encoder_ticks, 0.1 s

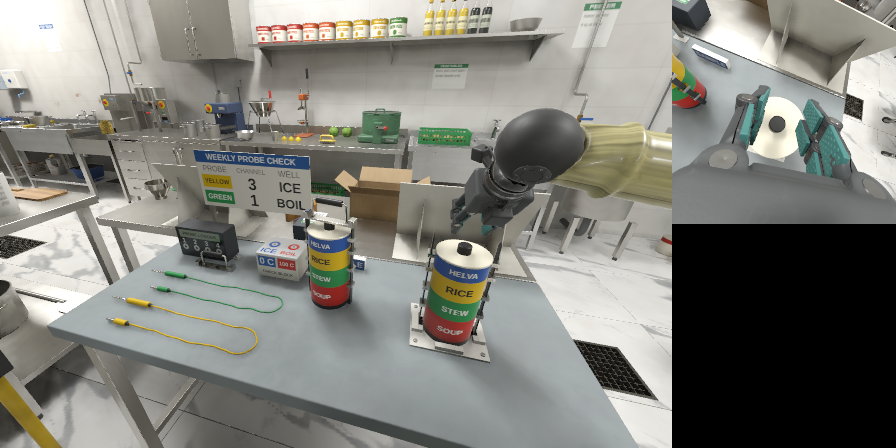R joints 147 68 66 132 83 88 76, 601 -328 300, 65 -19 -73, -27 -96 1, 46. Torso joints 451. Head -6 26. Camera 142 -10 531, 89 -9 -44, -10 -99 0
3722,2816,2793,3555,2987,3054,2914,46,451,1981,2343

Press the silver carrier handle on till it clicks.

3718,2790,2794,3553,2991,3053,2941,83,451,1981,2344
